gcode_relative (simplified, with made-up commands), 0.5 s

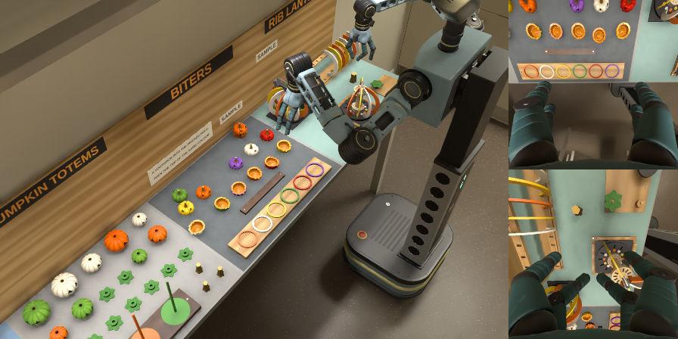R 441 -123 222, -1 -1 -100, -100 -1 1, 87, tips 19 -52 131, 19 51 131, -19 12 131, -19 -13 131. L 338 458 339, 0 0 -100, 0 -100 0, 112, tips 19 66 131, 19 -66 131, -19 -66 131, -19 66 131. Base. Camera -385 1499 1514, 44 -50 -75, -76 -64 -2

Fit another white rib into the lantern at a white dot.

T1 G91 G1 X60.4 Y-17.5 Z17.3 A0.3 B-0.4 C-44.5 S86.6
